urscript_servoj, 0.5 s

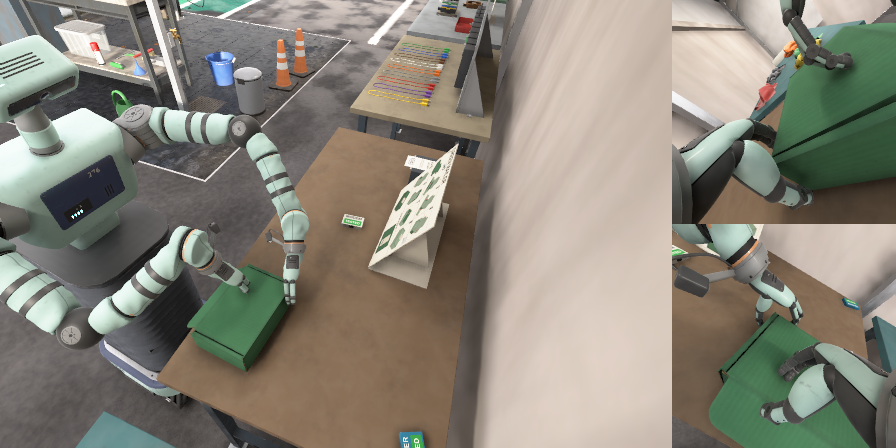R joints 62 14 -39 93 76 -119 110, 501 54 898, -27 26 -93, 96 0 -28, 40, tips 13 13 105, 18 66 106, 5 65 104. L joints 100 45 -123 69 9 26 78, 633 122 849, 10 -18 -98, -49 85 -21, 61, tips 13 -3 105, 18 -76 105, 4 -76 105. Torso joints 219. Base. Camera 965 -314 1695, -29 63 -72, 89 46 4
servoj([1.0823, 0.2401, -0.6880, 1.6295, 1.3268, -2.0796, 1.9148]) # right
rq_move(128) # right
set_thumb([0.013, 0.013, 0.105]) # right
set_index([0.018, 0.066, 0.106]) # right
set_middle([0.005, 0.065, 0.104]) # right
servoj([1.7387, 0.7796, -2.1387, 1.1959, 0.1648, 0.4601, 1.3675]) # left
rq_move(63) # left
set_thumb([0.013, -0.003, 0.105]) # left
set_index([0.018, -0.076, 0.105]) # left
set_middle([0.004, -0.076, 0.105]) # left
set_torso([0.219])
set_base([0.000, 0.000, 0.0000])

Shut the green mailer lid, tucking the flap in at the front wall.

servoj([1.0961, 0.2528, -0.6877, 1.6722, 1.3723, -2.1208, 1.9310]) # right
rq_move(2) # right
set_thumb([0.013, -0.006, 0.104]) # right
set_index([0.018, 0.083, 0.105]) # right
set_middle([0.000, 0.096, 0.104]) # right
servoj([1.7405, 0.7806, -2.1393, 1.1968, 0.1643, 0.4613, 1.3680]) # left
rq_move(64) # left
set_thumb([0.013, -0.002, 0.105]) # left
set_base([0.000, 0.000, -0.0003])
